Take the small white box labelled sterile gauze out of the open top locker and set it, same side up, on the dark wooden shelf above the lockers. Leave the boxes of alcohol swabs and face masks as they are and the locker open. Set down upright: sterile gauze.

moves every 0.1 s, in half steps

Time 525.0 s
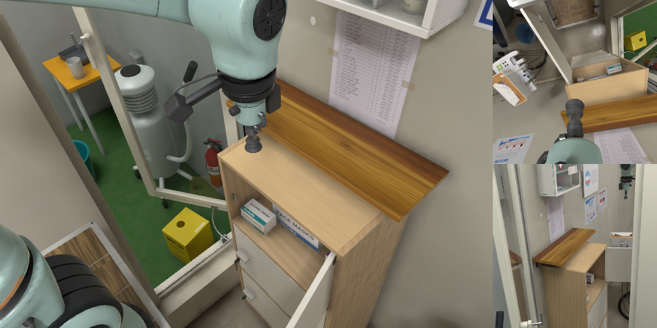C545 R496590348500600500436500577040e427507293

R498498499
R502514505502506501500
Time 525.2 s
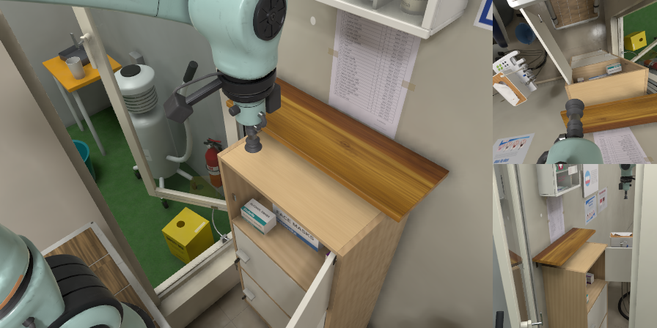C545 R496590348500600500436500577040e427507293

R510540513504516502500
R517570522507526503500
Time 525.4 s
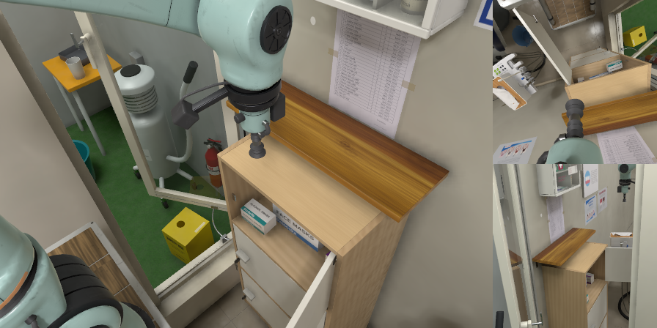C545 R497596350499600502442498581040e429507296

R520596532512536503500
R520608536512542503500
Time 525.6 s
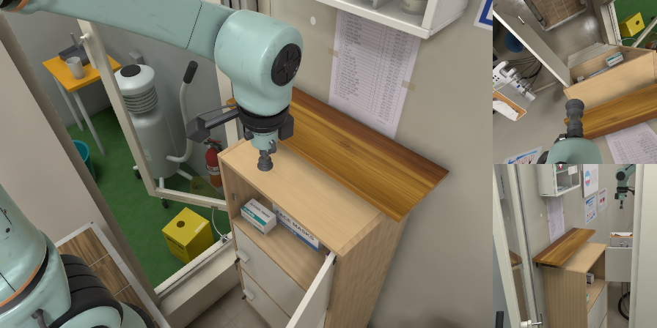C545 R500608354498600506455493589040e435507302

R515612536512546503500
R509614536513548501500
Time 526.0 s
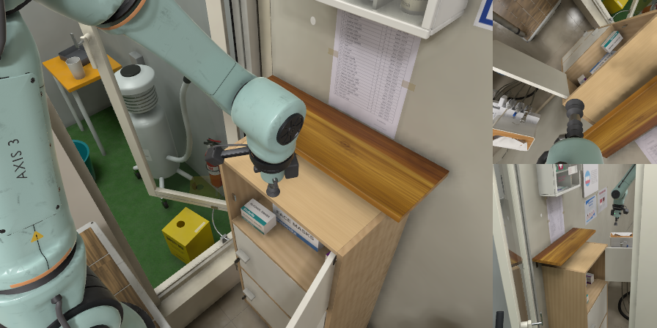C545 R502633362501599515489485598040e451511319

R501614530512552496500
R498612525512552492500
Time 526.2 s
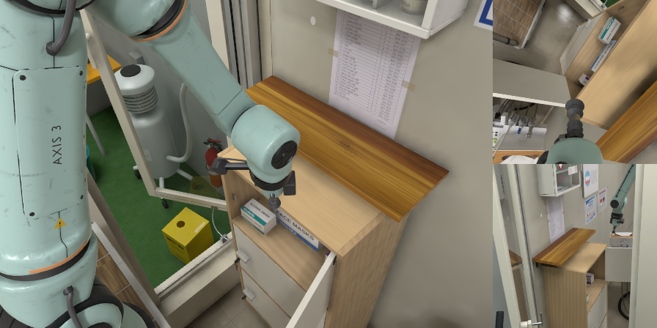C545 R503646365506598518508481598040e459515329

R500608522511552489500
R501606518512550487500
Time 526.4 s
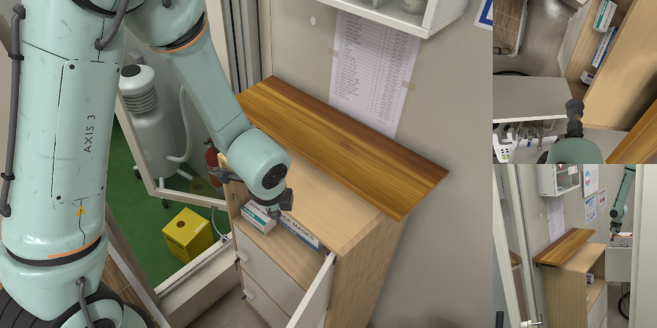C545 R503658367513597520526477594040e464521341

R503604514511548483500
R505600509511548479500
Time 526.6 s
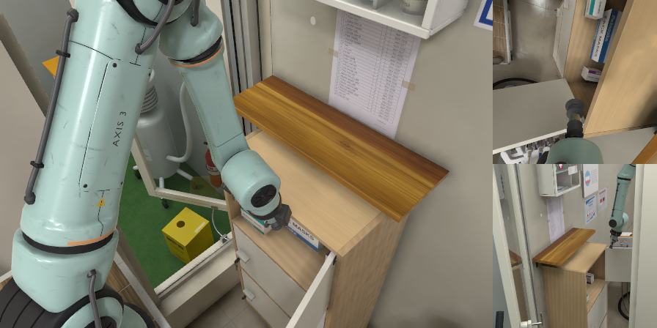C545 R504670369524595520541472587040e470529352

R509598506512546475500
R512594503514540471500
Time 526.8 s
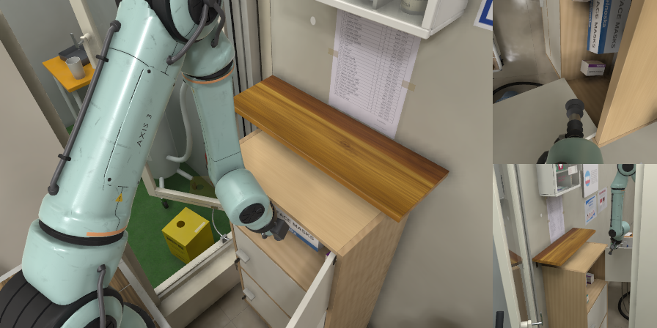C545 R505681369536591519552463577040e475540363

R514592502517538468500
R519588501522534466500
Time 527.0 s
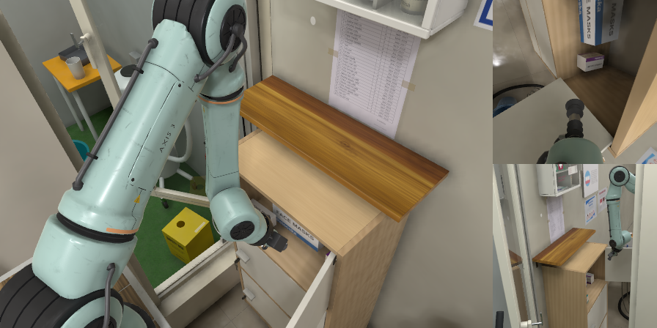C545 R507691369550585519557452567040e481553371

R522588505526528463500
R525586508531522461500e535658557
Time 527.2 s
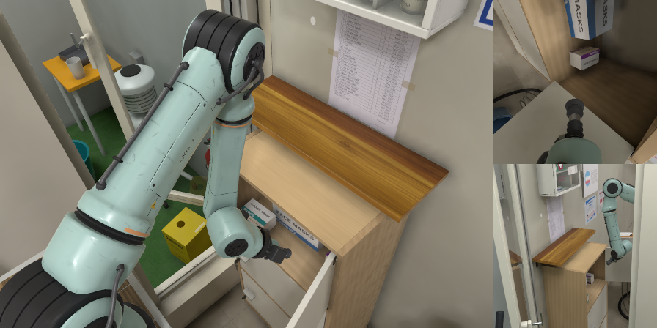C545 R510701370563575520555438556040e487569378

R529582509535514462500e527664545
R532580513540508465500
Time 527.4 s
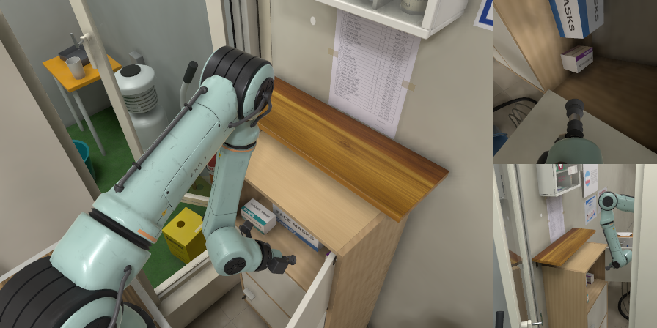C545 R513710371574562526548424544040e490587383

R533578514545502469500
R532574513547496474500
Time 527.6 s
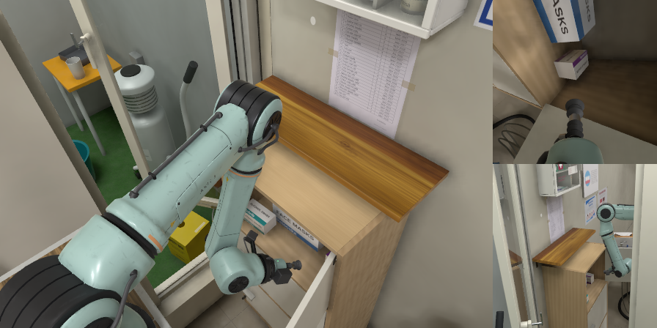C545 R517719372580548535539413530040e493604384

R532570511548492476500
R531560508544490481500
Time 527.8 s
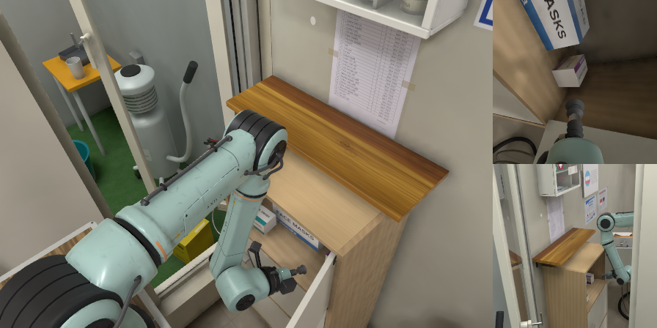C545 R521726373583534545531406515040e495619382

R526548504540488486500
R521534502532488491500
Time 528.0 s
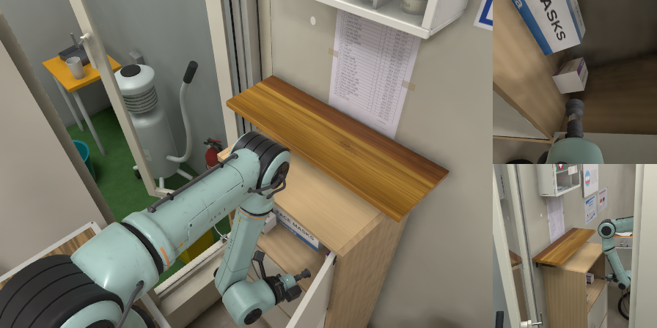C545 R523731374582524552526404503040e496630380

R515524500524490495500
R508514501514494497500e496534494
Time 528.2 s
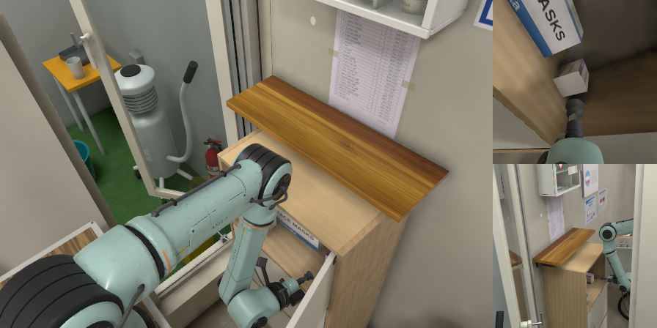C545 R525734374581518556525403497040e497636377

R502504501505496498500
hold
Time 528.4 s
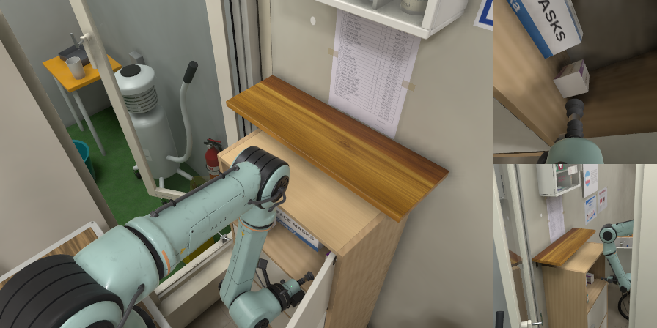C545 R525734374580517557524403496040e496638378

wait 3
R498496499
hold
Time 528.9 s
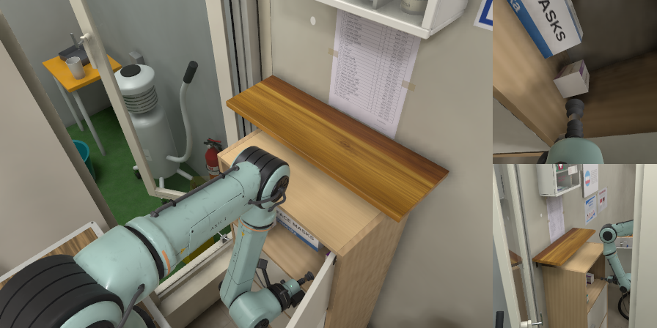C545 R525734374580517557524403496040e496638378

hold
R502498501500500500460
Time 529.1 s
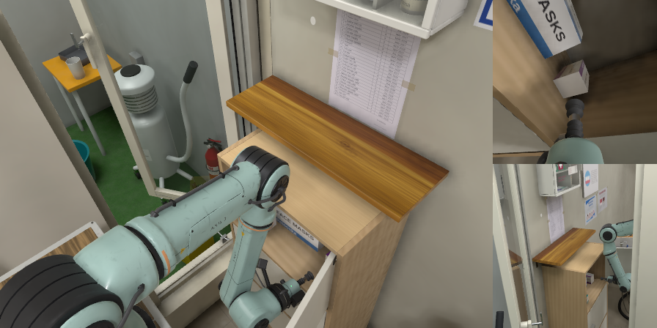C545 R525734374580517557524403496040e496638378

R513502510503500497500
R526510521504498495500
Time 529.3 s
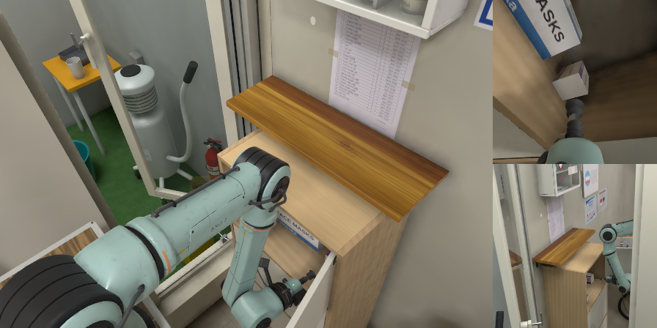C545 R527734375580515558523403495000e496638377

R537514530505498493500
R544514535505498493500
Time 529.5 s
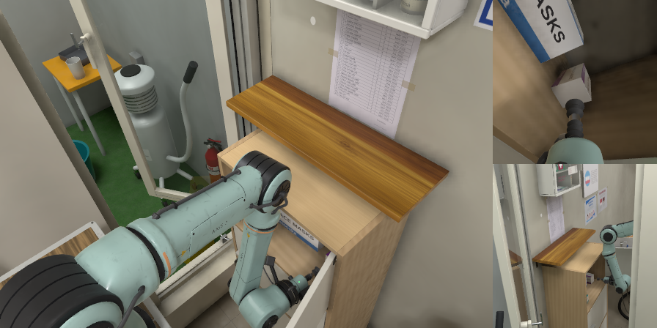C545 R532736379580512559520402493000e496640376

R539510531504498495500
R530504523
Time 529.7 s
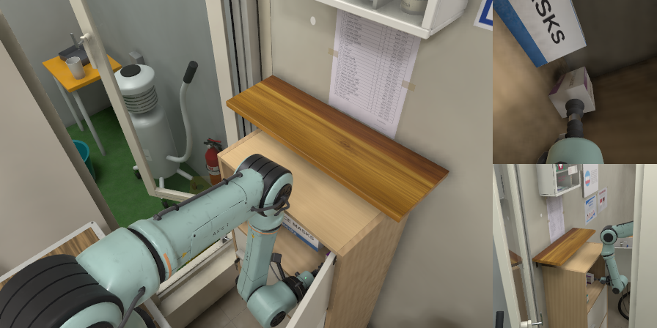C545 R536738382580510559519402492000e497641375

R522500515
R517496511
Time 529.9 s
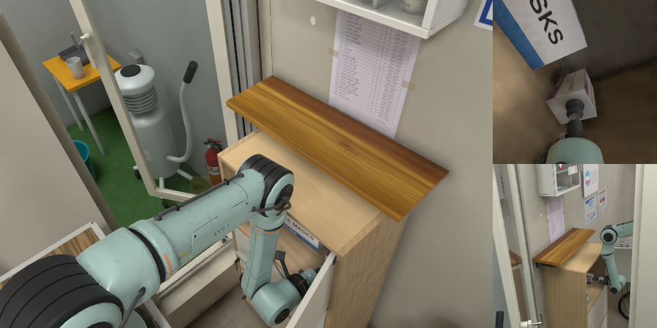C545 R538738384580510559519402492000e498641375

R512498507
R507496505
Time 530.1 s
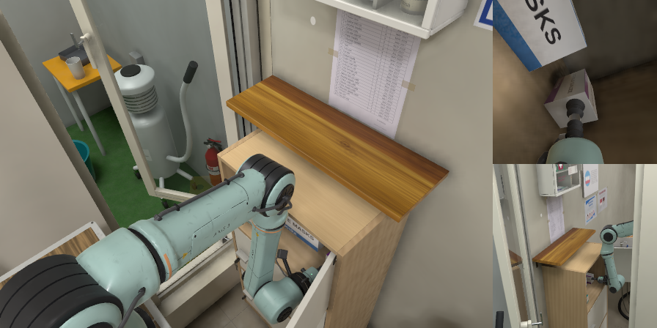C545 R540738385580510559519402492000e498641375

R501490503502500496500
R500482500504500495500
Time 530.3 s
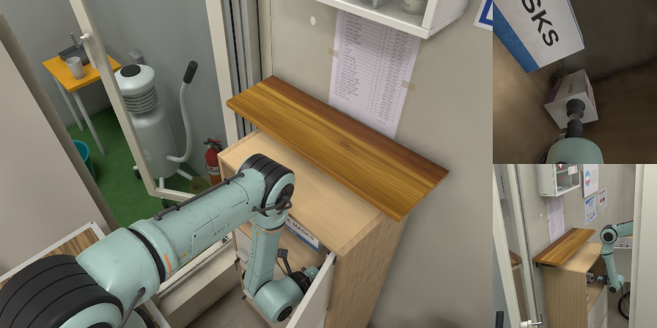C545 R540736385580509559517402491000e498641375

R497476497505500493500
R493474495506500491500
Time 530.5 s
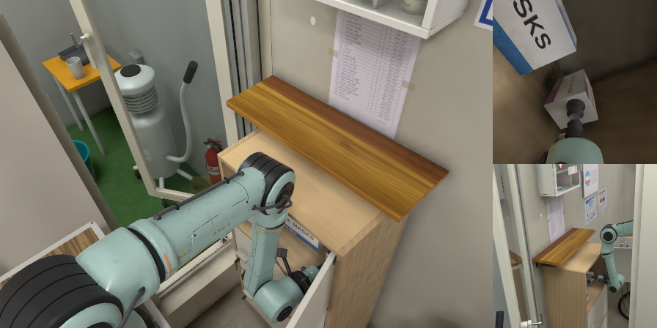C545 R539734385580505560515402489000e498640375

R493482495
hold
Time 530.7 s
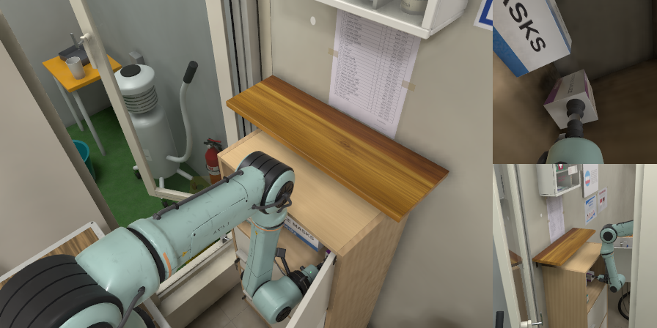C545 R539733384580504560513402488000e498640375

hold
R500498500
R496496498
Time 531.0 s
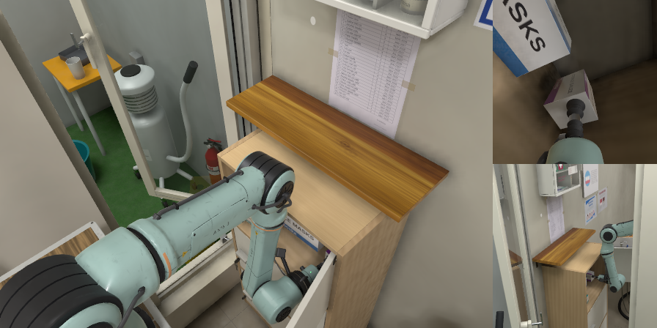C545 R539733384580504560513402488000e498640375

R475492488e487500510
R450484473
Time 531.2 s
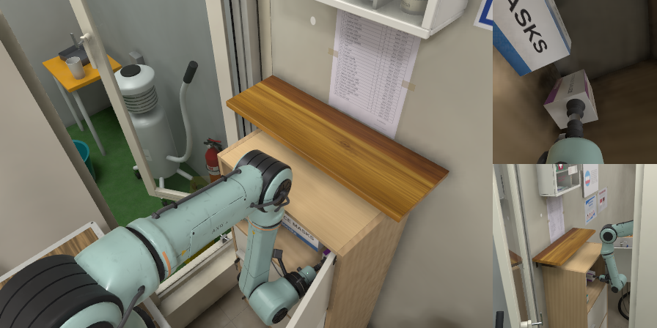C545 R535732383580504560513402488000e497639376

R425470461
R409458452500502500500
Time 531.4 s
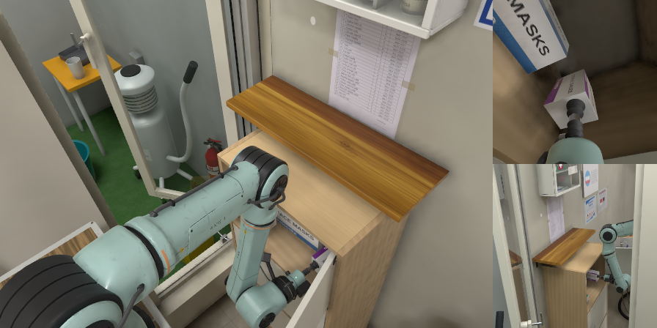C545 R526728378580504559514402489000e495638378

R405450451495512507500e485470522
R408440454490522513500e465450540
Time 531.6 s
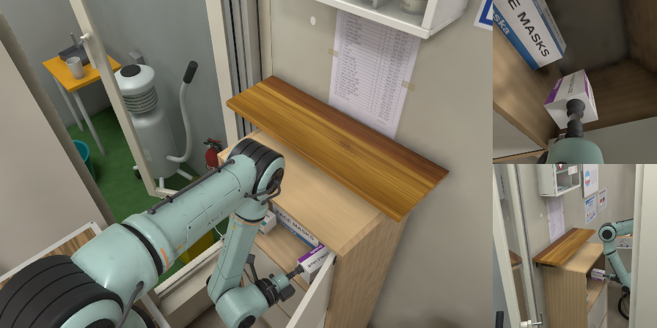C545 R516722373583509554517402491000e494635380

R413428460488528519500e436430558
R417420464489532521500e415412565
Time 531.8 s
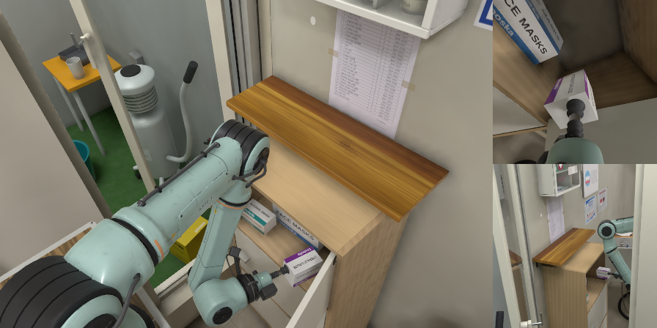C545 R507714369587518545524403493000e487628387

R424412469491532522500e410394558
R431404474491532522500e439374534
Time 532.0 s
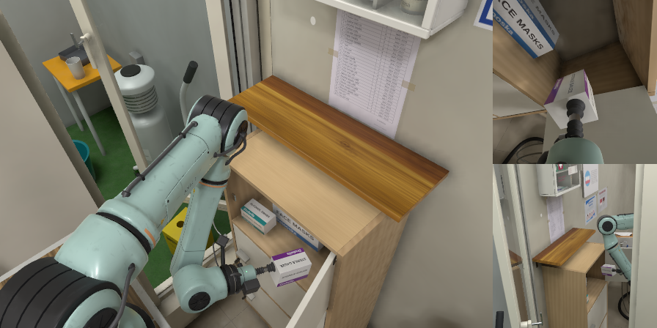C545 R498704366590527534531405493000e477617393

R441396480492534520500e481358503
R450390491495534517500
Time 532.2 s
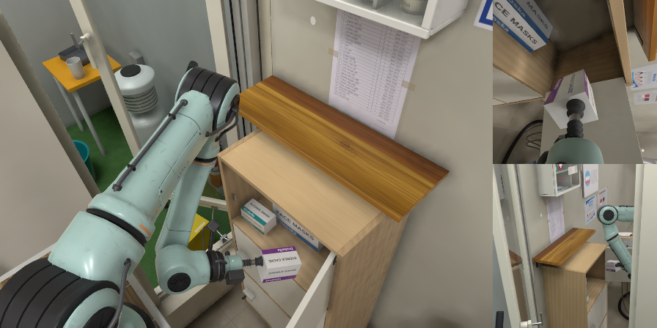C545 R492693364591535522537408491000e475602394

R461386501498532510500
R472386510499530502500
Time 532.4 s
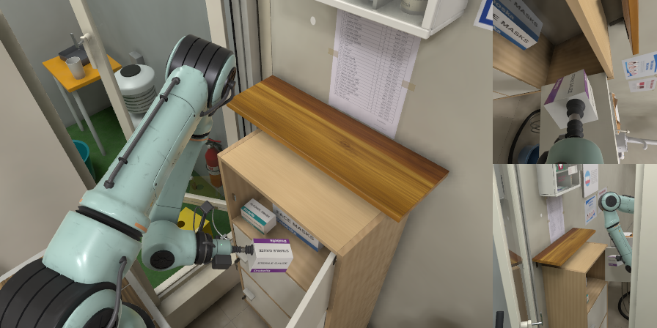C545 R488680365592537511539409487000e475585391

R485386522502522494500
R497386533503514488500
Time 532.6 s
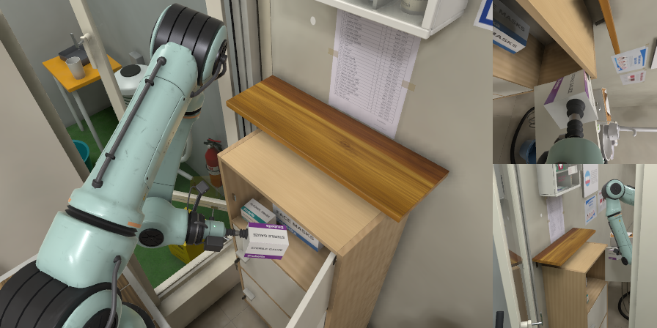C545 R487668368594535505535408484000e473570386

R510390545500506485500e479390446
R522398557500502483500
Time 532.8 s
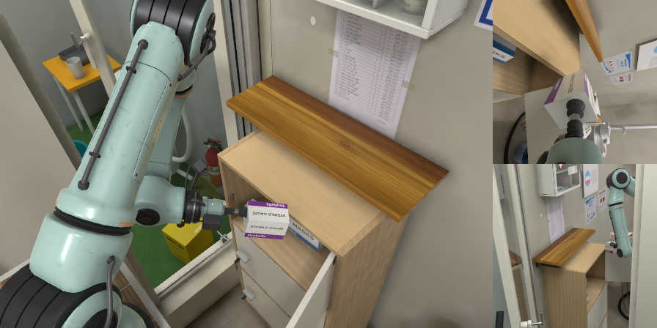C545 R489656373596529503529406484000e470557380

R539410563501500481500
R552420569502500479500
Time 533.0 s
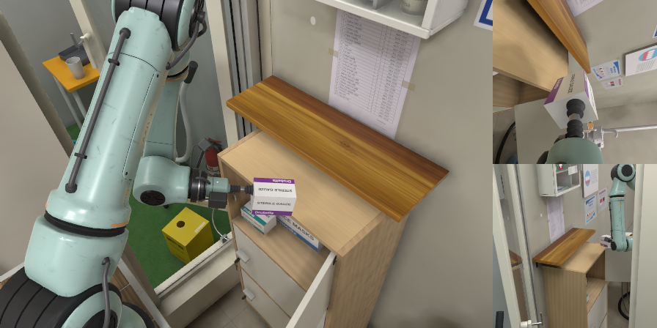C545 R494647381597522503522404484000e468548374

R565434574502500479500
R575450576501498481500
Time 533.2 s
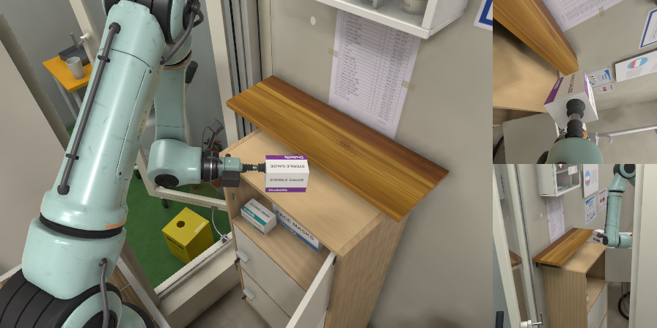C545 R501640389599515502515403483000e468544371

R582466574501498481500
R587478574500498483500e526520506
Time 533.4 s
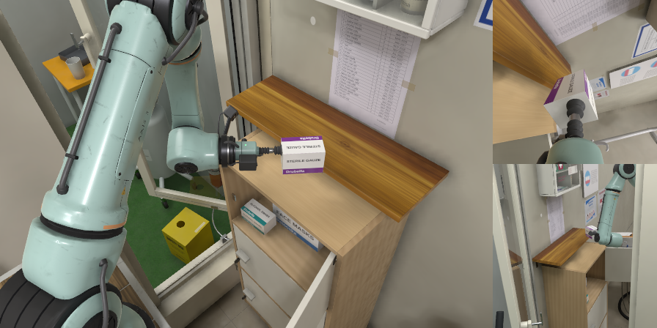C545 R511637397600508502508402483000e469544371

R588492575501498487500
R589504573
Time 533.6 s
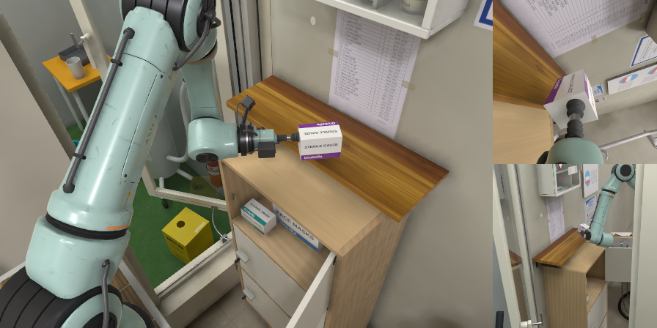C545 R521637406600504503504402483000e472547372

R580512565501498498500
R564516554
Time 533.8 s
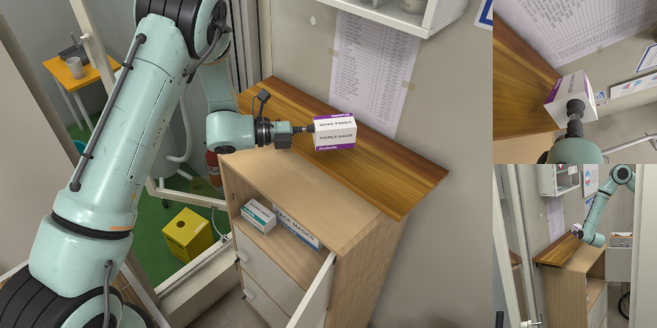C545 R529638412600503503503402483000e475551373

R548516541
R533514526
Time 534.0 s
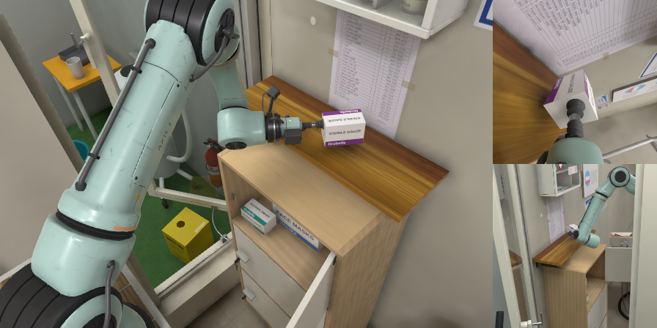C545 R534640417600503503504402483000e477555375

R516510513
hold
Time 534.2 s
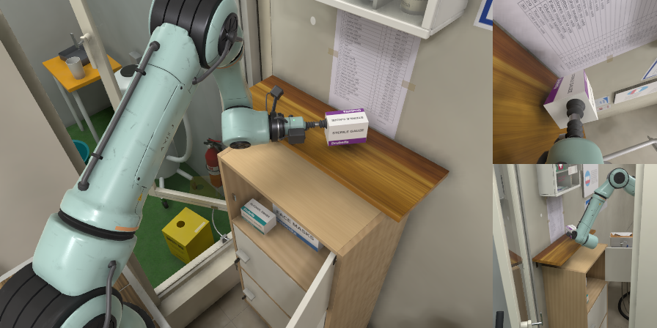C545 R535641418600503503504402483000e478556375

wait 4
R500498496
hold
